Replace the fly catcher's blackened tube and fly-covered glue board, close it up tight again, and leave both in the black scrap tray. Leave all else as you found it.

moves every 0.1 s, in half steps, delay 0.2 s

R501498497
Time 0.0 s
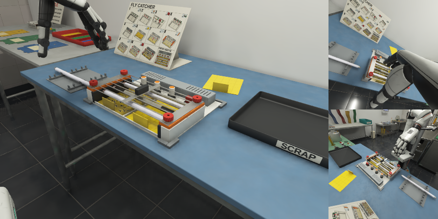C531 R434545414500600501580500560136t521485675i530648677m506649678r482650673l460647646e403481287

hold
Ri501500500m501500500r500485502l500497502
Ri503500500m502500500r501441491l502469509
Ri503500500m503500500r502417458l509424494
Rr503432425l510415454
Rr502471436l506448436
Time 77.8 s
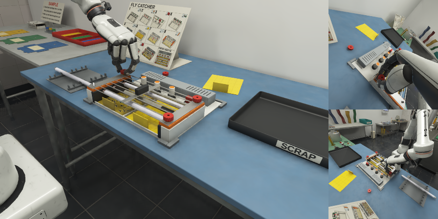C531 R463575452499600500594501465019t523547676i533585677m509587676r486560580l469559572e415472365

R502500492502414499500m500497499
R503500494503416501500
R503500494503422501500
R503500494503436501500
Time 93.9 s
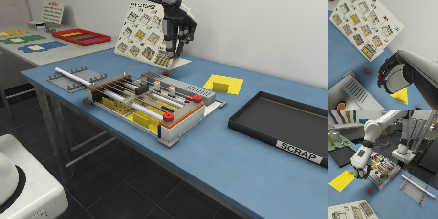C531 R511564472498600499548501588017t521548676i533587677m508587678r486561579l469560572e438476362

R517536506499536498500
R511542503499534498500t501511497m500491496
R505550502500534496500
R502554499500534496500
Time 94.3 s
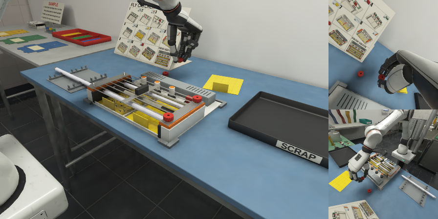C531 R517570474499600500571501571017t521548676i533587677m508587678r486561579l469560572e439479366

R497556499498534496500
R499552498498532496500
R500540500499524498500
R499528498499516498500
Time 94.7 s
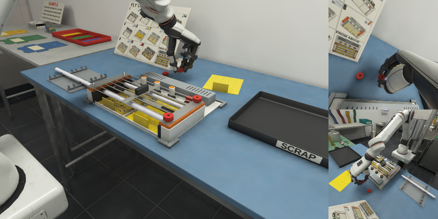C531 R518582475499600500586501550017t522548676i533587677m508587677r486561579l469560572e439482372

R499520498499512498500
R497516499499510498500
R499508498
hold
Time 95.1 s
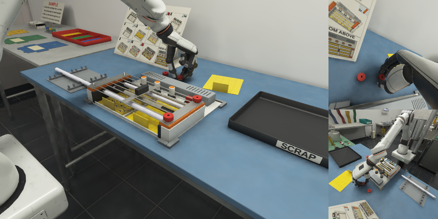C531 R518589475500600500593500537017t522548676i533587677m508587677r486561579l469560572e440486376

R500500496500500500500
hold
Rt499509498m500495498
R499500498t500503499i500499500m500498499
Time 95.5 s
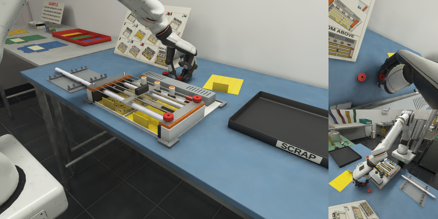C531 R518590475500600500594500535017t522548676i533586677m508586677r486561579l469560572e440486376

Rt500499500i500501500m500501500
Rt500499500i500502500m500501500
Rt500498500i500502500m500502500
Rt500498500i500503500m500502500
Rt500493500i500506500m500507500r500499502l500499502
R501500497500498500500t500489500i500508500m500509500
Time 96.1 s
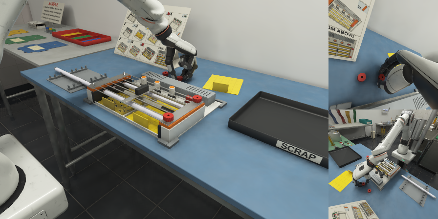C531 R518590475500600500594500535021t522546676i534588677m508588677r486561579l469560572e440486376

R501498497t499489501i500506501m500506501r500497508l500499506
R499488498t499491501r500498506l501497509
R499476498500504500500t499494501r500496506
R500456500500520500500t500501500m501500500r500498505l501500504
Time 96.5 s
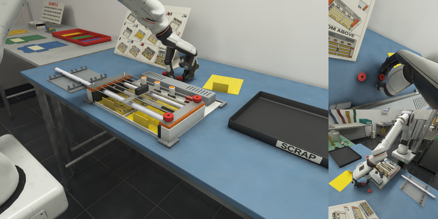C531 R518590475500600500593500536039t522536676i534596677m508597677r486559583l468558575e440486376

R501440497500538500500t500503500l501500503
R499430498500550500500t500504500r500500503
R501428497499556498500t500502500r500501502
R502432487497560499500r500501502
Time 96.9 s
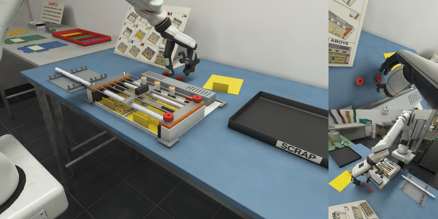C531 R518582475500600500598500521042t521534677i534597678m509597678r486556591l469556583e438486377

R503438473497564499500r500501502
R505452447498568501500
R509466422498574501500
R515480398498578501500
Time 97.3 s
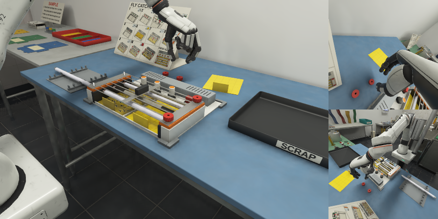C531 R518568472500600501597500477040t521535677i534597678m509597678r486557593l470556584e438491382

R514494385496578502500
R515498373496580502500
R515498373495578503500
R516498372495578503500
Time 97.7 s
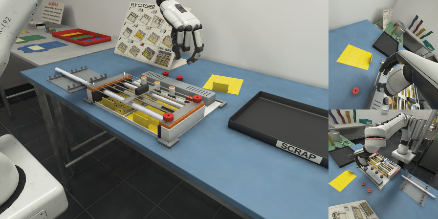C531 R521563452501600502569501427040t521535677i534597678m509597678r486557594l470556584e442492382

R515500375496578502500
R515500375496578502500
R514502376495578503500
R512508389496580505500
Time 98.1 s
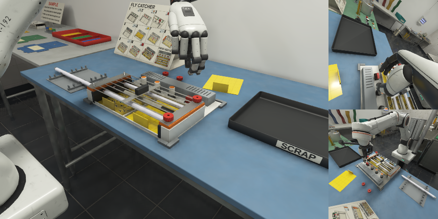C531 R524563425501600502517502401040t521535677i534597678m509597678r486557594l470556584e449490375

R510516410497580504500
R506530444496578502500
R502542474496576502500
R499542489498568501500
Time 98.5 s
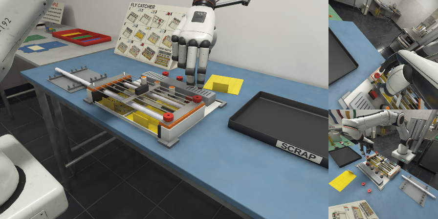C531 R527564402501600501458502409040t521535677i534597678m509597678r486557594l470556584e458491367

R497534495501556502500
R498524496501540502500
R499514498500526500500
R499506498502512499500
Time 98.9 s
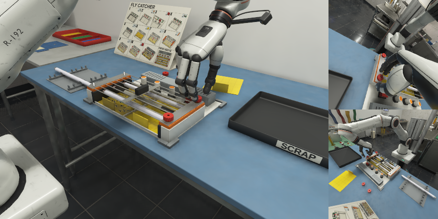C531 R527573399500600500419500441040t521535677i534597678m509597678r486557594l470556584e467497364

hold
hold
R497498499
R497498499500500500500
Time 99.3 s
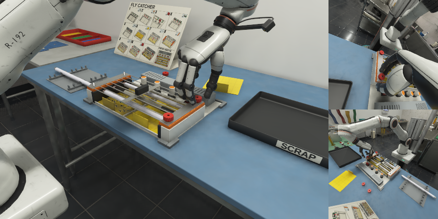C531 R528575399500600500413500452040t521535677i534597678m509597678r486557594l470556584e468498363

hold
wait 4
R497500499
hold
R497498499
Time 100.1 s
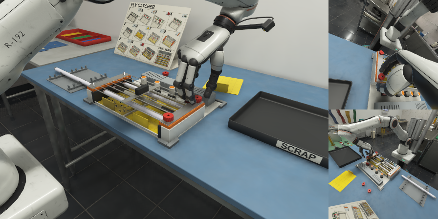C531 R527575399500600500413500451040t521535677i534597678m509597678r486557594l470556584e468498363

hold
hold
R495498496t500506500i500495500m500494500
R493498492t500512500i500489500m500488500
R494498494t500512500i500488500m500489500
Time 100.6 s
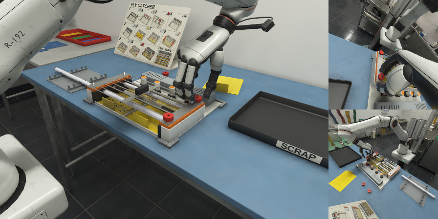C531 R527575399500600500413500451040t521536677i534597678m509597678r486557594l470556584e468498363

Rt500504499i500498499m500498499r500500499
Rt501507498i499498499m499497498r500500496l500500497
Rt501511496i499497498m499495497l501500496
Rr500500496l501501496
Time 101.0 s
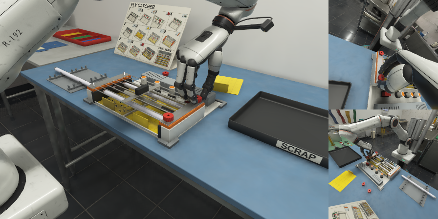C531 R526575398500600500413500451022t521545677i534587678m509588678r486557593l470556584e467497363

R496498497500498500500t500509498m500496499r500500496l501501496
R496498497500482500500t500510498i500496500m500496499r500500496
R497496499500462500500t501512497i500496499m500496499r500501496l500501497
R497498499500434500500t501514496i499495499m500495498r500501496l500501497
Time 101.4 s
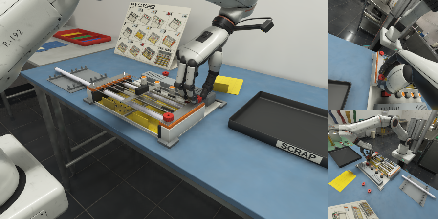C531 R526575398500600500414500449019t522546676i533586677m509586677r486557587l470557579e467497363

R496498497500412500500t500514496i499494498m500494498r500501496l500501497
R496496497500402500500r499501496l500501497
R496498497497400499500r499501497l500501497
R496498497497400499500r499502498l500501498
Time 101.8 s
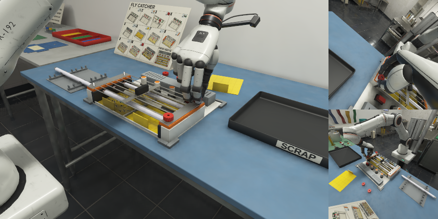C531 R526575399499600501452501412017t522547676i533585677m509586677r486558583l470558575e461492365

R498496496499398498500
R498498496499402498500
R498498496499404498500r500502499
R498498496500406500500
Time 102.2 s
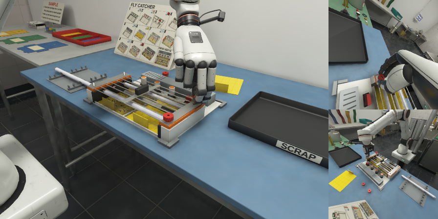C531 R526575399499600500526501403017t522547676i534585677m509585677r486559580l469559572e446479361

R498498496502406499500
R497498495502410499500
R497498495502412499500
R497500495502414499500
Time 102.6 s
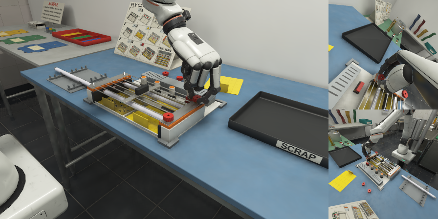C531 R526575399499600499583501444017t522547676i534585677m509585677r486561579l469559572e432469348

R497500495504418498500
R497500495504432498500
R498500496502444499500
R498500496503456501500
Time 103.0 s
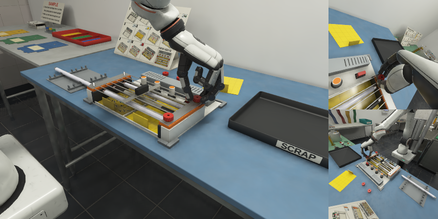C531 R526575398499600499600501504017t522547676i534586677m509586677r486561579l469559572e423464336

R498500496503464501500t499513496
R498500496503470501500
R498500496503472501500
R498502496503474501500
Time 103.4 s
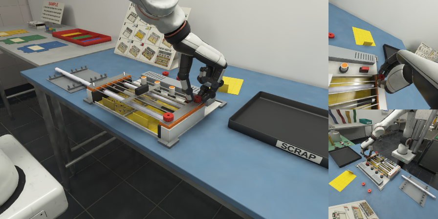C531 R526575398500600499594500535017t522548676i534586677m509586678r486561579l469559572e420463332

R498502496500476500500
R499500498500476500500
R499500498501476502500
R498502496501474502500
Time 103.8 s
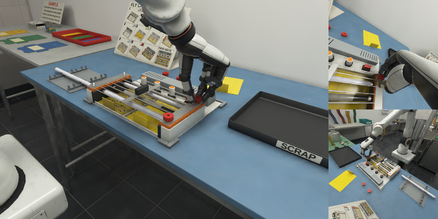C531 R526575398501600499585500553017t521548676i534586677m509586678r486561579l469559572e421463331

R499502498503472501500
R499500498501470502500
R499500498501466502500
R499502498501462502500
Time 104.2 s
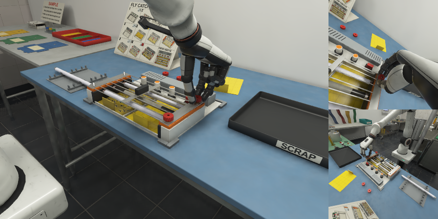C531 R526575398501600499572500569017t521548676i534586677m509586678r486561579l469559572e423463331

R499500498502456504500
R499500498502448504500
R499500498501442502500
R499500498501434502500
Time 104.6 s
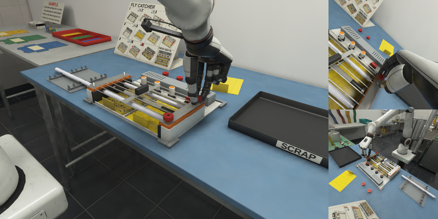C531 R526575398501600499547500588017t521547676i534586677m509586678r486561579l469559572e428464332

R499500498502428504500
R499500498502422504500
R500500500500418504500
R500500500499416503500
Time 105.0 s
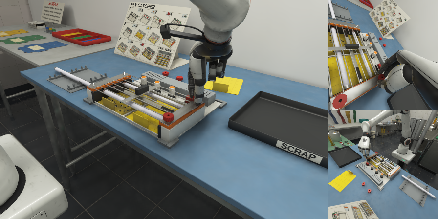C531 R526575398502600500497500600017t521547676i534585677m509586678r486561579l469559572e440468334

R500500500499420503500
R498500501497440504500
R498500501497460504500i498494498
R497500499497480504500
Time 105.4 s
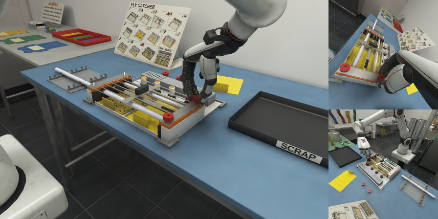C531 R526575398502600501441500580017t521547676i534585677m509586678r486561579l469559572e456477340

hold
hold
hold
hold
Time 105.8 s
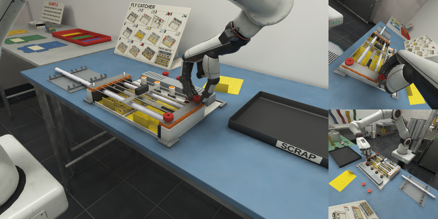C531 R526575398500600501431500572017t521547676i533585677m509586678r486561579l469559572e460481343

Rt500507498i500497499m500498499
Rt500501500i500500501m500499500
Rt500499500i500501500m500501500
R497500499500502500500t500499500i500502500m500502500
R497498499500518500500t500498500i500503500m500503500
R499496498499536498500t500498500i500503500m500503500
R498494496499562498500t501494500i500506500m500507500r500498505l501498504
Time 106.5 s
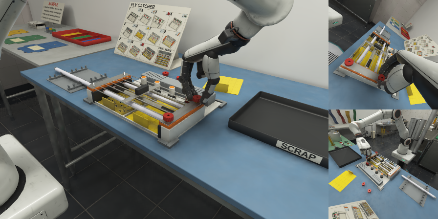C531 R526575398500600500433500574022t520544677i533587677m509587678r486561579l469559572e461481343

R496492497501582497500t501495500l500498504
R496490497501590497500r500496506l501497508
R497492499501590497500i500502501r500499507l500499505
R497496499500584496500r500499506l500500504
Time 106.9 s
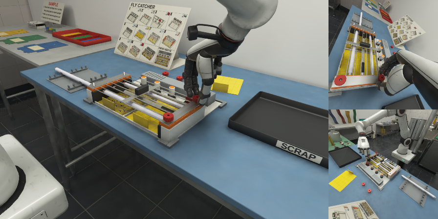C531 R526574398499600499477501597034t521539677i533593677m509594678r486559584l469557576e451474338

R496496497500578496500r500501505l501500502
R496496497502568495500r500500503l501500502
R497496499502560495500r500500503l501500502
R498496501500552496500l500500502
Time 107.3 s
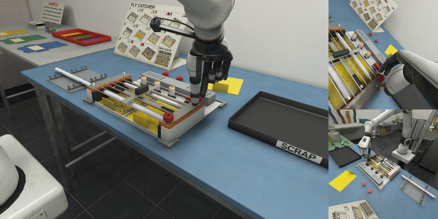C531 R526574398498600499538501593035t521538677i533595678m509595678r486557591l469556582e434466333

R497496499498546496500l500499502
R497498499498540496500
R500498500498534496500
R500498500499530498500
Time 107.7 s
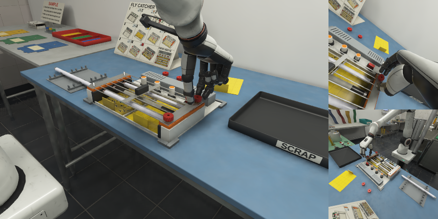C531 R526574398499600500570501572035t521538677i533594678m509595678r486557594l469556584e424464331

R500496500499528498500
R500496500498528496500
R498498501499528498500
R498498501499528498500
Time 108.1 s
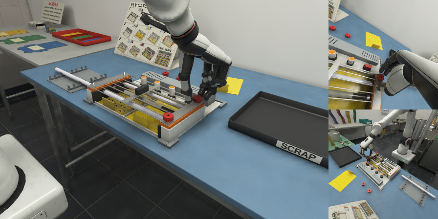C531 R526574398499600500584500553035t521538677i533594678m509595678r486557594l469555585e421463331

R500498500497528499500
R500498500497532499500
R500498500499538498500
R500498500499546498500
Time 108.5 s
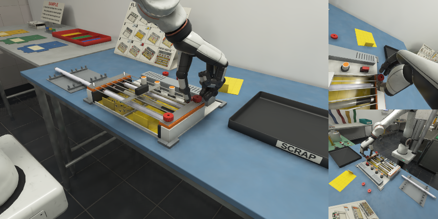C531 R526574398499600500594501534035t521538677i533594678m509595678r486557594l469555585e420463331

R502498499497556499500
R502498499497570499500
R500498500497584499500
R501498502497592499500
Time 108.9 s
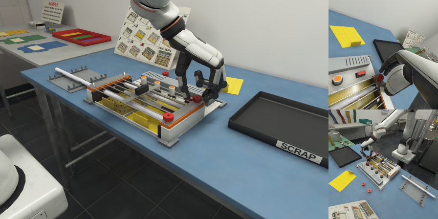C531 R526574398499600501600501495035t521538677i533594678m509595678r486557594l469555585e421463334

R501500502497598499500
R500502500496598500500
R498502501496598502500
R498502501497596504500
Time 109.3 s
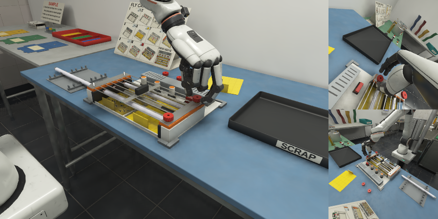C531 R526573398501600501573500431035t521538677i533594678m509595678r486557594l469555585e430467346

R498502501497596504500
R500502500499596503500
R500502500499596503500
R499504498501596502500
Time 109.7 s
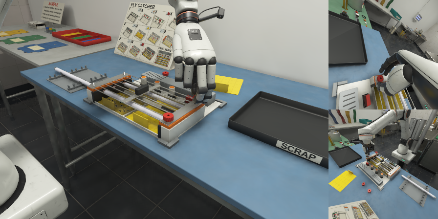C531 R526573399501600500507500400035t521538677i533594678m509595678r486557594l469555585e445479361

R499508498501598502500
R499508498502592504500
R500506500504582503500
R499504498504562503500
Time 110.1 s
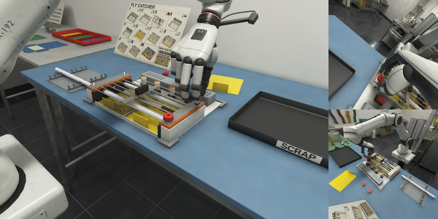C531 R526574398501600499438500421035t521538677i533594678m509595678r486557594l469555585e460492366

R497500499504540503500
R497500499503518501500
hold
hold
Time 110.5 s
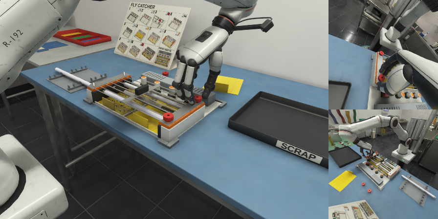C531 R526575398500600499412500453035t521538677i533594678m509595678r486557594l469555585e468497363

hold
Rt500506500i501494500m500495500
Rt500510500m500490500
Rt500505500i500494500m500494500
R499498498500502500500t500501500i500494500m500495500
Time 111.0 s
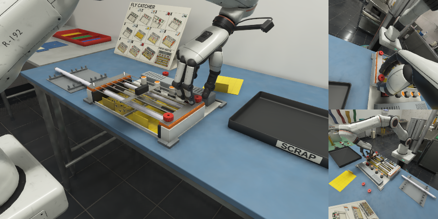C531 R526575398500600500412500453033t521539677i533593678m509594678r486557594l469555585e468497363

Rt500502499i500498499m500501500l501500500
R499498498500500500500t501507498i499497499m500498499r500500497l501500498
Rt501511497i499496498m500497498r500500496l501501496
R497498499r500500496
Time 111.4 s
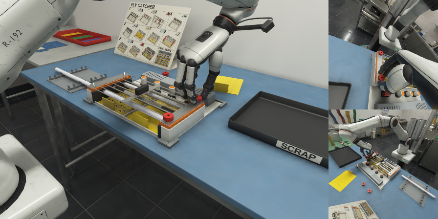C531 R526575398500600500412500453022t521544677i534586678m509586678r486557594l470555585e468497363

R497498499500490500500t501511498i499495499m500496499r500500496l501501496
R497498499500472500500r500500496l501501497
R497498499500448500500t501511497i499495498r500500496l501501497
R497498499500422500500t501512497i499494498m500496498r500501496l500501497
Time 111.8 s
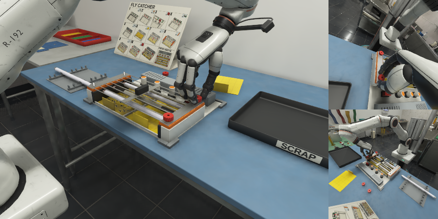C531 R526575398500600500413500450019t521546676i534586678m509586677r486557589l470556580e468497363

R496498497500406500500t501513496i499493498m500495498r500501496l500501497
R496496497500400500500r499501496l500501497
R496496497499400498500t500514496r499501497l500501497
R496496497499398498500t499514496r499501497
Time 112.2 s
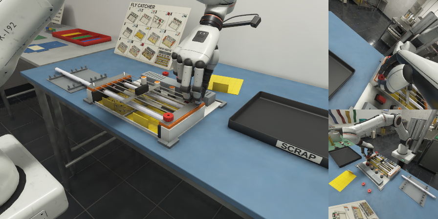C531 R526575399499600501451501413018t522546676i534586678m509585677r486558584l470558576e460491365

R496496497499402498500
R498498496499402498500r500502499
R498498496499404498500
R498496496499406498500
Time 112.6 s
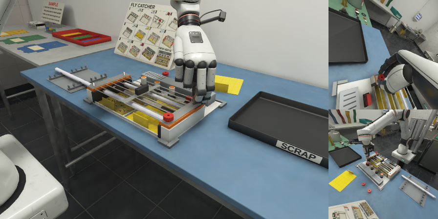C531 R526575399499600501525501403018t523546676i534586678m509585677r486559580l469559573e444478360

R498498496502408499500r499502499l500500499
R498498496502410499500
R497498495502414499500
R497498495504418498500
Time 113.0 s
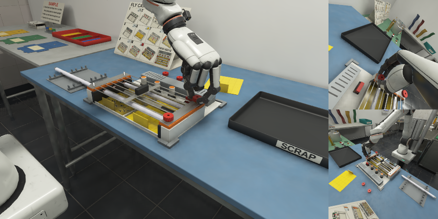C531 R526575399499600499582501443018t522546676i534586678m509585677r486560580l469559573e431468347

R497500495504424500500
R497500495503436501500
R498500496503452501500t498513496
R498500496504460500500
